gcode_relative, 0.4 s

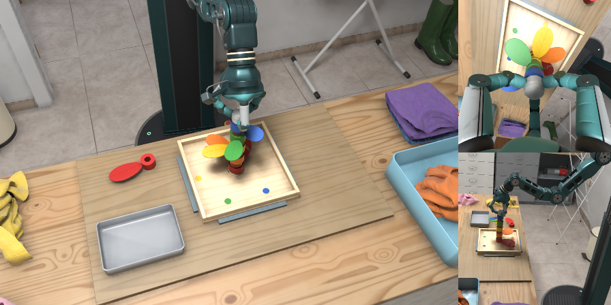R 615 69 231, 0 0 -100, -100 3 0, 28, tips 0 -23 136, 18 11 136, -19 11 136. Camera 1278 -95 966, -61 13 -78, 18 98 3

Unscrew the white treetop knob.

G91 G1 X-0.3 Y-0.2 Z0.2 A0.0 B-0.1 C-1.1 S26.7
M100 (thumb) 0.0 -7.3 4.3
M100 (index) 9.6 5.7 6.3
M100 (middle) -9.9 5.4 5.7
